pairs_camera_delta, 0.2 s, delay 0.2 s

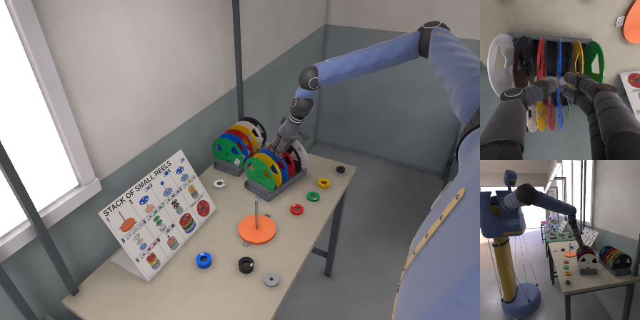R 172 -39 1484, -24 65 72, -70 40 -59, 11, tips 0 -18 177, 15 16 178, -15 16 178. Base. Camera 1040, -4 -81 -58

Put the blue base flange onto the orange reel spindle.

position x=-5 y=+15 z=+17 rotation rx=+0.1 ry=-0.2 rz=+0.2 thumb thumb_x=+0 thumb_y=+0 thumb_z=-1 index index_x=+0 index_y=+0 index_z=+0 middle middle_x=+0 middle_y=+0 middle_z=+0
